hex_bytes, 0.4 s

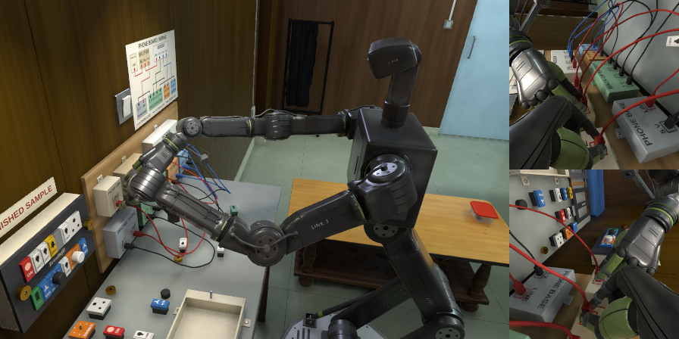R -317 551 930, -73 69 2, -6 -3 -100, 0, tips 21 38 124, 16 59 125, 6 45 63, -10 43 56, -22 42 51. L -330 558 841, -73 66 16, -21 1 -98, 0, tips 17 -37 124, 16 -59 125, 7 -45 63, -10 -43 56, -23 -42 50. Base. Camera 794, 2 46 89, 100 -5 0

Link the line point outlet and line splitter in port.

81A83B7AE800800800FFF7DE73B87A7D28AE87A80080080080080080080080080080D7F97DD800808800FFF7E78B68737D174F882800800800800800800800800800800800800
